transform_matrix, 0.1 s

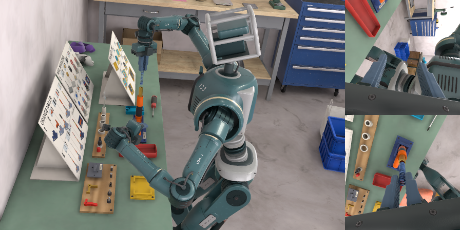R 396 -226 1125, 0 0 -100, -71 -70 0, 12. L 336 173 1028, -32 -87 -37, -39 -23 89, 55. Base. Camera 168 1683 1961, 3 -87 -48, -99 -9 11
right matrix: 0.705 -0.709 -0.003 0.396 -0.709 -0.705 0.001 -0.226 -0.002 0.002 -1.000 1.125; gripper: 0.012
left matrix: 0.863 -0.391 -0.320 0.336 -0.428 -0.229 -0.874 0.173 0.269 0.891 -0.365 1.028; gripper: 0.055
base: 0.000 0.000 0.000

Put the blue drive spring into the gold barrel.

right matrix: 0.705 -0.709 -0.002 0.397 -0.709 -0.705 0.001 -0.225 -0.002 0.001 -1.000 1.119; gripper: 0.009
